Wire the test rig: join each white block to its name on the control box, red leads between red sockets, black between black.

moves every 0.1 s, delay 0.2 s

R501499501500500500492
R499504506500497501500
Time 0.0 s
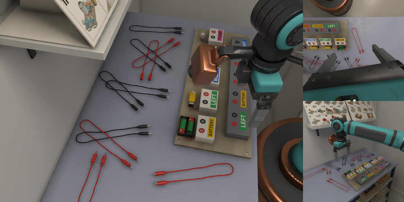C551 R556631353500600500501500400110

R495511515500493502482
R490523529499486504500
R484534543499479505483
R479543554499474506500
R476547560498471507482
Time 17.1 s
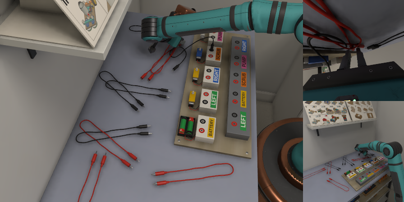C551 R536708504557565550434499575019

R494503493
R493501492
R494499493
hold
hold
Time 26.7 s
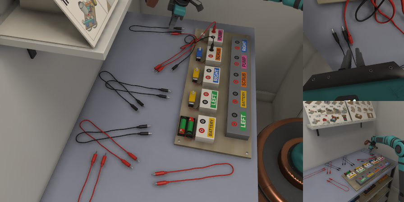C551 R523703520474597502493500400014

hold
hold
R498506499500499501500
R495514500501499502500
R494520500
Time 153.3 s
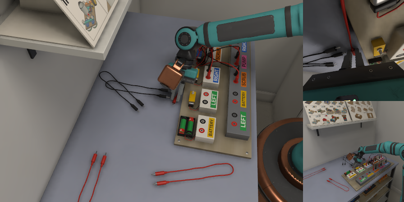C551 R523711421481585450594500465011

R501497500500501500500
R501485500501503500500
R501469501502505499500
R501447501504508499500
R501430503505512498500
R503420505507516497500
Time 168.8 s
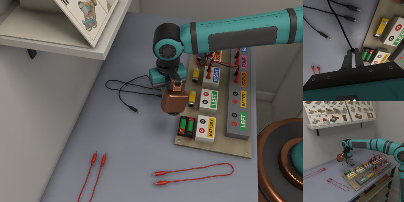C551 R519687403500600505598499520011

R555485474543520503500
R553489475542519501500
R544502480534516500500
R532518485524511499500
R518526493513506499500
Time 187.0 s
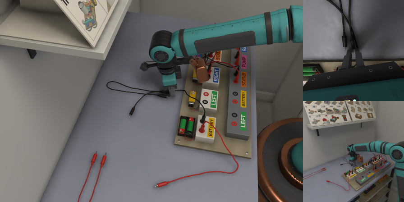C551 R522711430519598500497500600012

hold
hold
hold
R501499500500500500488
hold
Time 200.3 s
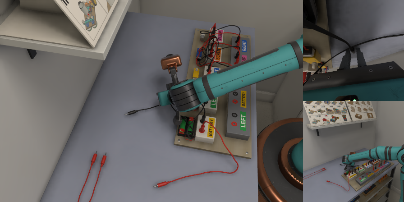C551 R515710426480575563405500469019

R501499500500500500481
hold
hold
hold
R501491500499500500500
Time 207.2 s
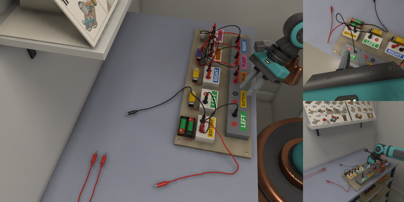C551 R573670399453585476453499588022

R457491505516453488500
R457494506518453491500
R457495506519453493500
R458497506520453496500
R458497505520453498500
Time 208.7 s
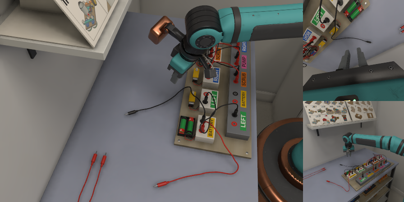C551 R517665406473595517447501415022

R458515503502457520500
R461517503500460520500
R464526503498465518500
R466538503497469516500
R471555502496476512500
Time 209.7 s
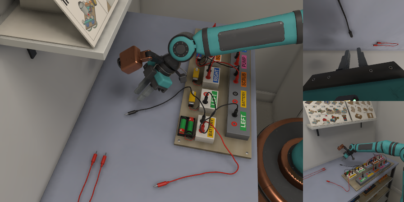C551 R488695408437574476535500406022

hold
hold
hold
R500500499
R496504498
R491509496
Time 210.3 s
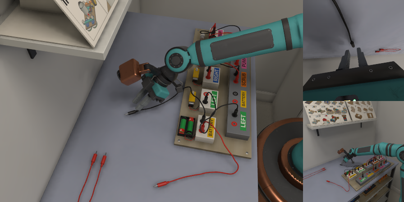C551 R487703408437574475536500407022

R489514496
R490516496
R494515498500501501500
R497512498
R500508499
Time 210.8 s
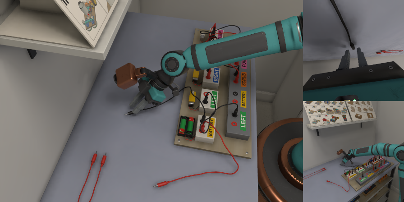C551 R484707407437574475536500407022

hold
hold
hold
R501499500500500500478
hold
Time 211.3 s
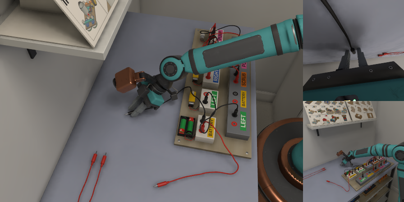C551 R483710406436573476535500406022

hold
hold
R501497500
R501486500501502498500
R502471501501505497500
R506451503502511494500
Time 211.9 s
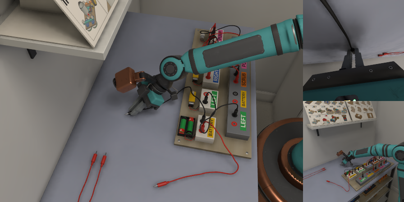C551 R483710406436573476535500406010

R510437507503516492500
R517433512503523488500
R524437519503529486500
R532446526501536483500
R538457531500541482500
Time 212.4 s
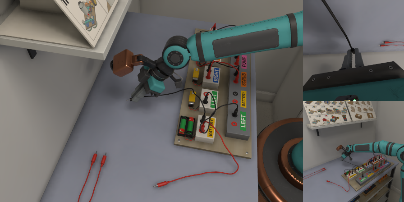C551 R486690409442581490516499401010

R543468534498545480500
R547478536496546480500
R549486536493546481500
R550490534490546482500
R551492531488546483500
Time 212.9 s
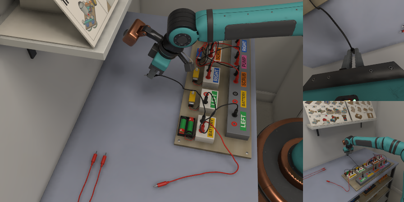C551 R504674423470594515453499412010

R551492529485546485500
R551493525483546487500
R552493522482546489500
R552492518480545492500
R552492515480545494500
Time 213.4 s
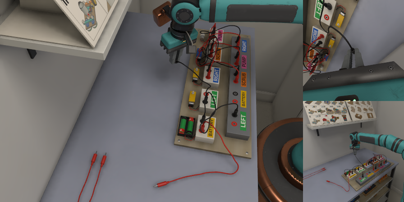C551 R525671435497600505408499460010

R552492511479545497500
R552492507479545500500
R551492501479545503500
R550492497479545506500
R548493491481545509500
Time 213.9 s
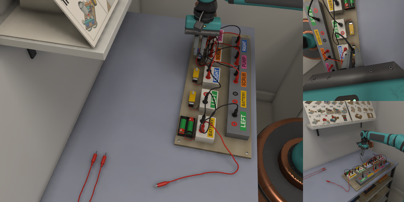C551 R546668439494597477403499524010

R546494487482544511500
R545495480484544513500
R543497475486544515500
R542501470488544517500
R540507469491544518500
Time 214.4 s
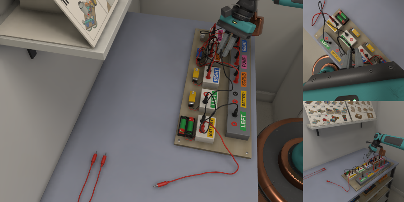C551 R563666434464587467432500573010

R536523472493539517500
R529541478495533515500
R520553486497523510500
R511555492499515506500
R505545497
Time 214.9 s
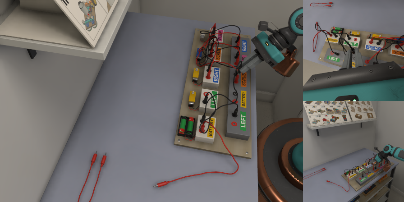C551 R578677422429570490485500599010

R502534500500503501500
R501521500
R501512500
hold
hold
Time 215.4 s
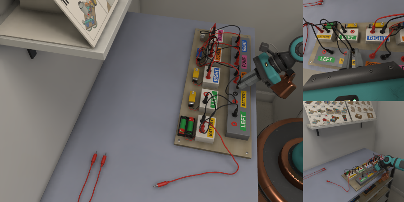C551 R579691422427568494492500600010

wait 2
R500501501
R500503500
R500505500
R500506500
R500506500
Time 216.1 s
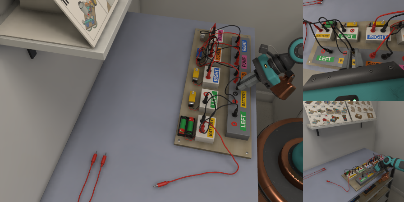C551 R579693422427568494492500600010

R500507500
R500507500
R500507500500500499500
R500507501
R500508501
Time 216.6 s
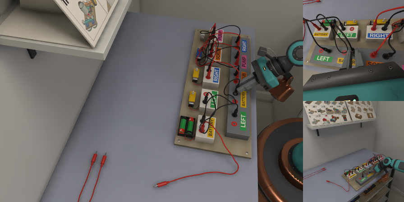C551 R579695422427568494492500600010

R500508501
R500508501
R500509501500500498500
R499511501
R499511501
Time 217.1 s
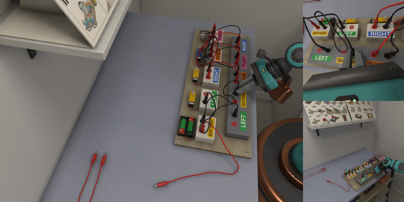C551 R579697421427568494492500600010

hold
hold
R500505501501500499500
R500502501501500499512
R501501501
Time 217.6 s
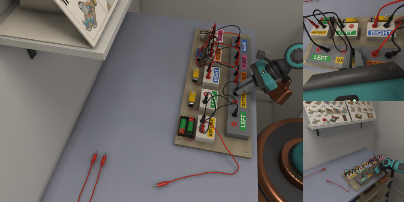C551 R579698421427568494492500600010

hold
hold
R502497500500500500500
R509491501
R516481501
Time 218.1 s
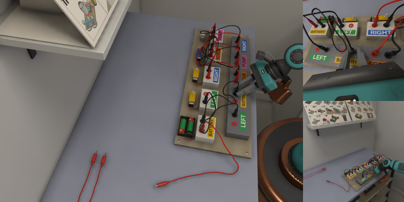C551 R579699422428569494492500600022

R517464500501498497500
R510451496501495493503
R489448487503490486500
R467454477504485480500
R448469468506480476500
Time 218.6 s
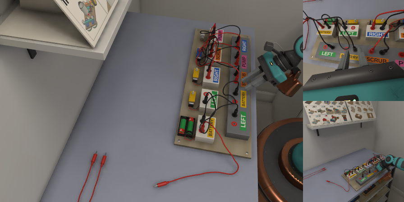C551 R583685420433573492487499599025

R438482463507477475500
R434493460508476475500
R433499459510476475500
R433502458512476476500
R434504459513476477500
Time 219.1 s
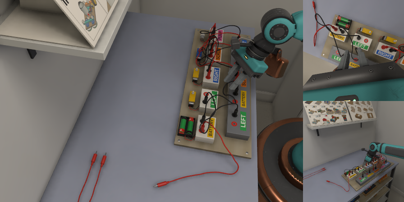C551 R563677408462591485461499592025

R433504458515476478500
R433505458516476479500
R431506458518475481500
R431507458519475482500
R431508458521475483500
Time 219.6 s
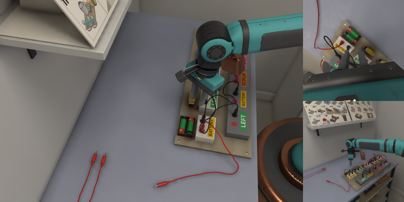C551 R535678392498600499432500573025

R431508458522475485500
R430509459523475487500
R430509459524475488500
R430510460525476490500
R430512460526476492500
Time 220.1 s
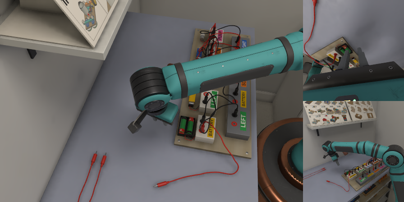C551 R503682374516592535409500542025

R430513461526476494500
R430516462526475496500
R435524467524477497500
R443534474521481499500
R459539485515486500500
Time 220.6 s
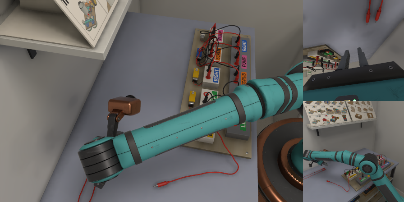C551 R476687359508574567401500512025

R474538495509491501500
R488528502
R496517504
R499507503
R500502502500500500500
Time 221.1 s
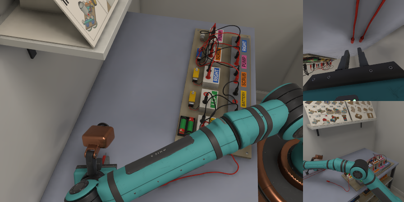C551 R462702354497561579400500496025

hold
hold
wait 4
R501498502
hold
hold
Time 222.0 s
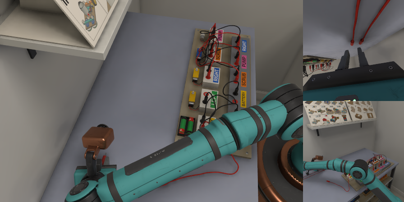C551 R462702355497561579400500496025

hold
R502506507
R503514513
R503520514500499501500
R502520510
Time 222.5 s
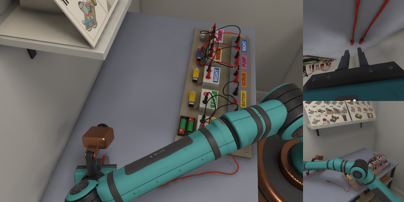C551 R462703355497561579400500496025

R501514504
R501507502499500500500
R501501501
hold
hold
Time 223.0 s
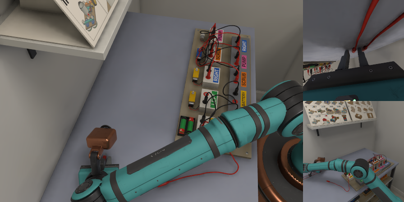C551 R463710359496561579400500496025

hold
R501499501500500500475
hold
hold
hold
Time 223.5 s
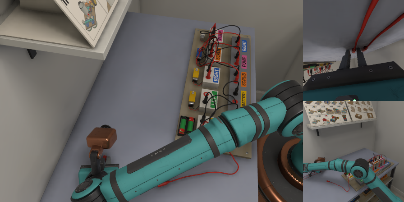C551 R463710359497562579400500496011

R502492502498499500500
R503480505495498500500
R510466514490496499500
R520455527484492498500
R531453542478490497500
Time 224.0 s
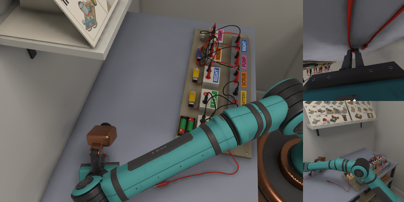C551 R463707359496564577400500494011

R540456552474487497500
R544463558473487496500
R547470561473486495500
R549474562474486493500
R551476562474486492500
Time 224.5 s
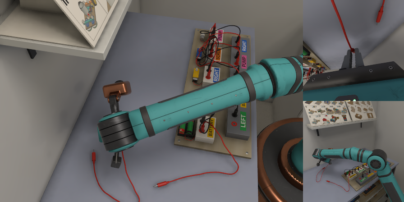C551 R477691378489585552402500479011

R555476559475486491500
R558476555474486490500
R563476550474485488500
R567476545474485487500
R571477539475485485500
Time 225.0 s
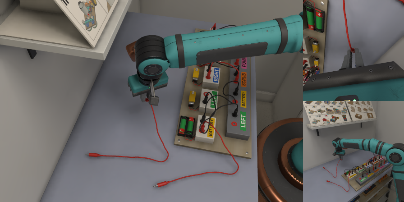C551 R499681402493599515409500459011

R575476532476485484500
R578479526476485482500
R581482521477484481500
R577497518479485481500
R568518515482487483500
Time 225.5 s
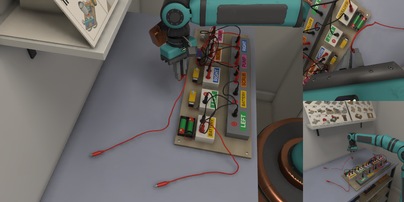C551 R532672417517596477421500439011

R551537511486490486500
R531549506
R515548503497497495500
R506538500
R502525500
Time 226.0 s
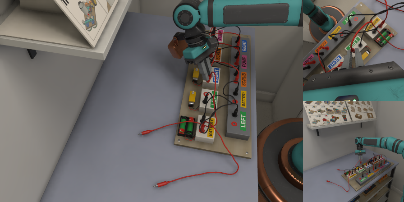C551 R551685421537585463430499429011

R501514499
R501506499500500500500
R501502499
hold
hold
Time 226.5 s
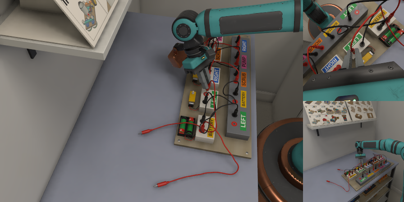C551 R552692421538585463430500429011

hold
hold
hold
R501499498
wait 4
R500499499499500499500
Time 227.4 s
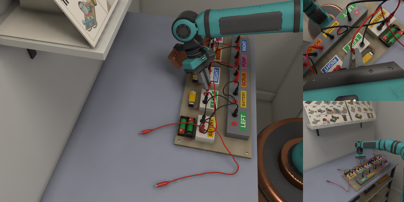C551 R552692421538585463430500429011

R500501500496500496500
R500502500494500494500
R500504501493500493500
R500504500495500495500
R500505500
R501505500
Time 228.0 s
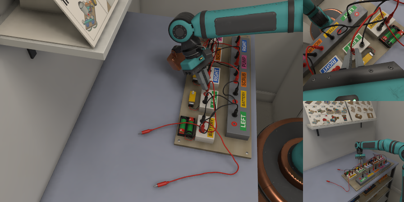C551 R551693421542581459430500429011

R502506500
R502506499
R501507499
R501507499
R501509499501500501500
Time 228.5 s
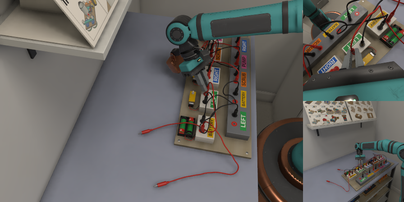C551 R551696421544579457430500429011

R501509498
R501510498
R501512498
R502513498
hold
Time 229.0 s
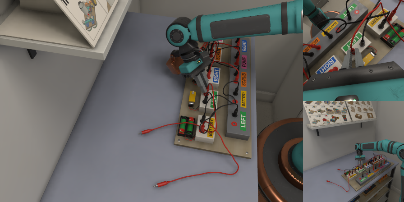C551 R551697421544579457430500429011

R502509498
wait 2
R501504499501500501500
R501500499500500500511
R501499499
hold
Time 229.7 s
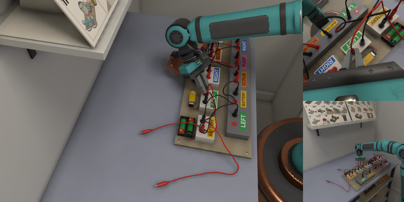C551 R551698421544578456430500429011

hold
R500496501
R495489505
R490478509
R487460510502498502500
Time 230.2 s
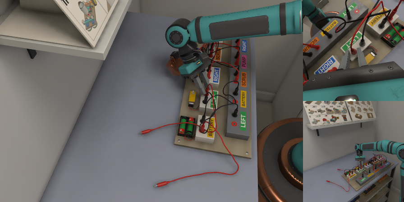C551 R551698421544578456430500429022

R485446507504496504500
R482439497509490510500
R477441485512483516500
R470454473516475523500
R463468465517470528500
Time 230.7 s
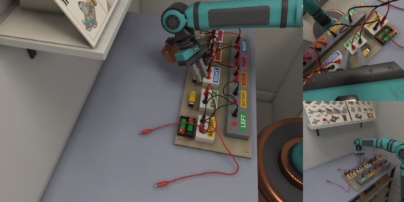C551 R545680424542583464434500424022

R458482461516467532500
R455490460513466535500
R454497459510466537500
R454500458506466538500
R453506457502466538500
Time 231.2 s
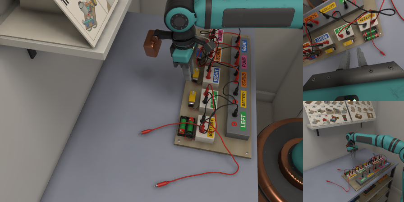C551 R528670410511599497473500404022

R454513457499466538500
R455527459496469535500
R460542464494473531500
R469558474494481522500
R479568484496489513500
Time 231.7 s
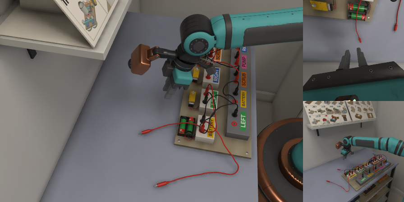C551 R509675393463592492521500402022

R487563492
R492551496
R496531498499499501500
R498517499
hold
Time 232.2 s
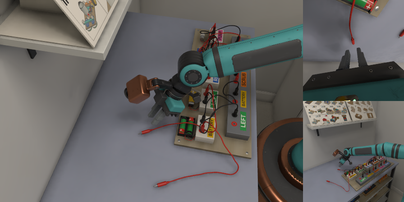C551 R501699387451585483534501406022

hold
hold
hold
R496504498500503500500
R491510496500505501500
R488515495500506501500
